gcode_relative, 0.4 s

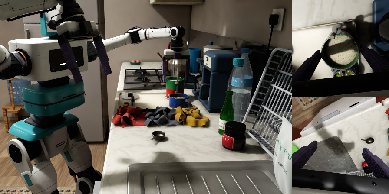R 508 -240 270, 38 0 -93, 0 100 0, 128. L 479 457 109, 0 0 -100, 83 55 0, 112. Base. Camera 1061 -867 446, -48 83 -29, 86 50 0

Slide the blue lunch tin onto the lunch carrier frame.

T2 G91 G1 X1.6 Y-1.6 Z27.3 A0.0 B0.0 C0.0 S114.6
